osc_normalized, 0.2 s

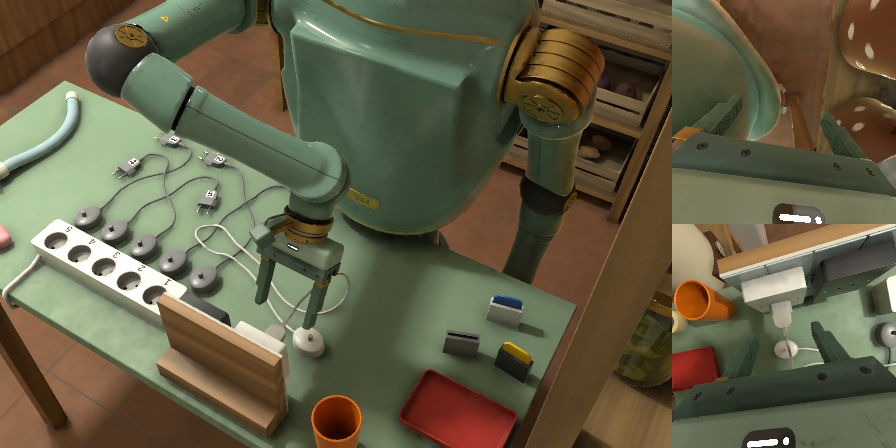R 416 14 949, 46 -2 -89, -4 -100 0, 73. L -14 253 419, 0 0 -100, 32 95 0, 110. Camera 909 382 1802, -58 -33 -74, -49 87 0

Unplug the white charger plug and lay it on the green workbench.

[0.080, -0.010, -0.126, 0.000, 0.000, 0.000, -0.33, 0.000, 0.000, 0.000, 0.000, 0.000, 0.000, -1.00]
